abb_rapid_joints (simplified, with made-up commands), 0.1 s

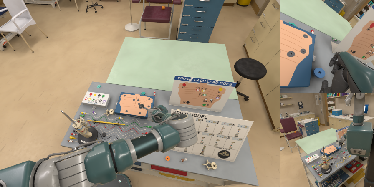R joints 18 82 -70 88 18 -38 114, 363 -567 40, 1 0 -100, 59 -81 1, 27, tips 16 18 107, 16 76 107, 6 43 74, -10 40 66, -22 39 60. Torso joints 846. Base. Camera -44 -329 969, 56 -15 -82, -33 -94 -5
MoveAbsJ [18.5,82.2,-69.8,88.5,17.9,-37.9,114.0], v10, fine, tool0;
g_MoveTo 27.0;
Set_thumb [15.9,17.7,106.5];
Set_index [16.2,75.9,107.1];
Set_middle [6.3,43.4,74.4];
Set_ring [-9.7,40.3,66.2];
Set_little [-21.5,39.0,59.9];
Set_torso [845.7];
Set_base [0.0,0.0,0.0];

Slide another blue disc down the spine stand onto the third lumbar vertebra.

MoveAbsJ [18.5,80.7,-69.7,86.4,17.6,-36.9,113.3], v100, fine, tool0;
g_MoveTo 27.2;
Set_thumb [15.8,17.7,106.4];
Set_index [15.8,76.0,107.1];
Set_middle [6.3,43.5,74.6];
Set_ring [-9.8,40.3,66.2];
Set_little [-21.4,39.0,60.0];
Set_base [0.0,0.2,0.0];
